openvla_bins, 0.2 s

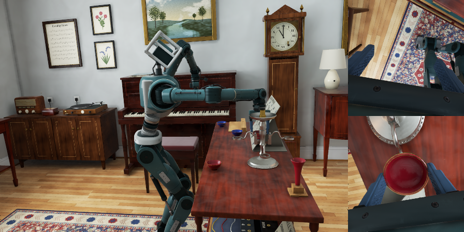R 473 88 1625, 3 100 4, -98 2 20, 73. L 172 -144 2287, 6 98 20, -2 20 -98, 110. Base. Camera 592, -6 -98 -21

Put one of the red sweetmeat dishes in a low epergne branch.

131 134 128 127 128 128 155 128 128 128 128 128 128 255 128 128 128
